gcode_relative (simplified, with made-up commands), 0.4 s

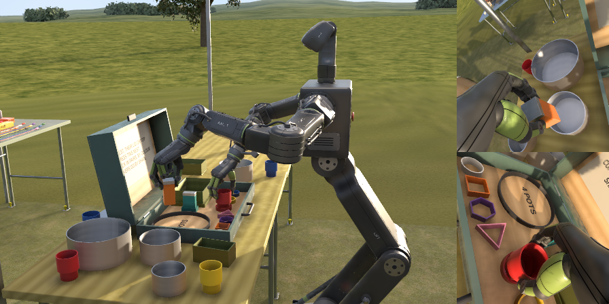R 397 45 72, 2 -1 -100, 67 74 0, 55, tips 15 13 124, 24 83 125, 7 83 125, -10 42 56, -22 41 51. L 454 453 241, 0 -1 -100, -87 -50 0, 29, tips 15 -25 124, 23 -68 125, 6 -68 126, -10 -43 56, -22 -42 51. Base. Camera -69 1691 668, 25 -94 -24, -97 -26 -2

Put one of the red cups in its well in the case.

T1 G91 G1 X-0.2 Y-0.1 Z-0.7 A0.0 B0.0 C0.0 S71.2
T1 M100 (thumb) -0.2 -22.1 1.1
T1 M100 (index) 0.3 13.8 0.1
T1 M100 (middle) 0.0 15.9 1.1
T1 M100 (ring) 0.2 -0.5 3.6
T1 M100 (little) -0.3 -1.0 0.9
T2 G91 G1 X0.0 Y0.0 Z0.0 A0.0 B0.0 C0.0 S14.2
